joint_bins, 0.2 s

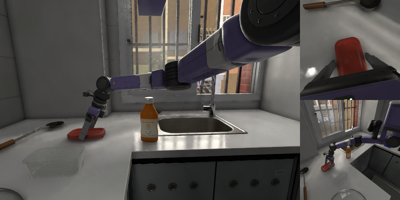R joints -7 74 -87 64 -97 61 -21, 809 508 27, 0 43 -90, 100 0 0, 110. Torso joints 363. Camera 120 217 307, 98 -4 -18, -4 -100 -1

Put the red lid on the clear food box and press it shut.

128 127 129 128 129 128 127 162 128
